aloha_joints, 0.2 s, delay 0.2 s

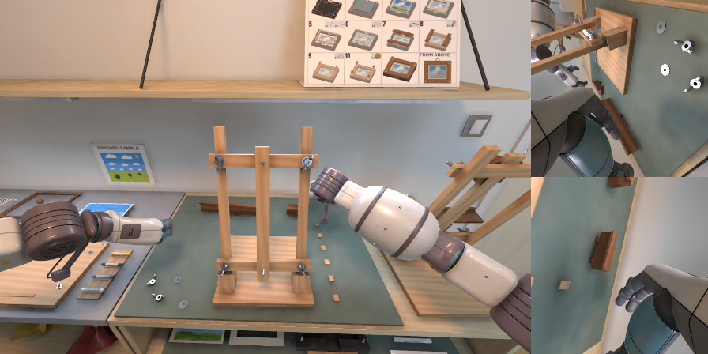R joints 81 38 -58 96 17 -72 -14, 896 -247 955, 44 -68 -59, 74 65 -18, 78, tips 21 9 153, 33 107 155, 9 107 154. L joints 104 80 -93 124 -126 26 132, 695 329 1000, 83 19 -52, -9 97 22, 25, tips 21 -26 153, 22 -90 154, 9 -55 93. Torso joints 461. Base. Head 0 30. Camera 216 0 1444, 87 0 -50, 0 -100 0
[1.814, 1.402, -1.614, 2.170, -2.205, 0.458, 2.300, 0.21, 0.021, -0.026, 0.153, 0.022, -0.090, 0.154, 0.009, -0.055, 0.093, 1.409, 0.659, -1.009, 1.668, 0.303, -1.256, -0.241, 0.65, 0.021, 0.009, 0.153, 0.033, 0.107, 0.155, 0.009, 0.107, 0.154, 0.461, 0.000, 0.000, 0.000, 0.001, 0.525]

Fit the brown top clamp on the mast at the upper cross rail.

[1.815, 1.403, -1.614, 2.171, -2.203, 0.457, 2.298, 0.21, 0.022, -0.027, 0.153, 0.022, -0.089, 0.155, 0.009, -0.055, 0.093, 1.514, 0.480, -0.948, 1.343, 0.605, -1.204, -0.410, 0.65, 0.022, 0.009, 0.153, 0.033, 0.107, 0.155, 0.009, 0.107, 0.155, 0.461, 0.000, 0.000, 0.000, 0.001, 0.525]
